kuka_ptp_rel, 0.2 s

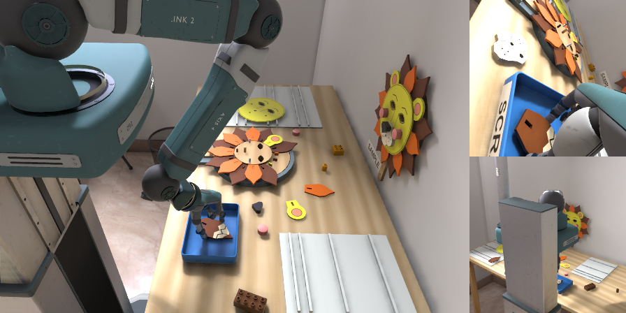R joints -36 94 130 -81 -24, 243 132 20, 18 -17 -97, 58 81 -4, 34, tips 16 14 124, 14 81 125, 7 45 63. Torso joints 850. Base. Camera 318 -428 695, -3 78 -62, 100 4 0

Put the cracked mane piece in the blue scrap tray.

GRIP(20.1)
SET_thumb({thumb_x -1.1, thumb_y -10.9, thumb_z 1.7})
SET_index({index_x -1.4, index_y 10.3, index_z 1.8})
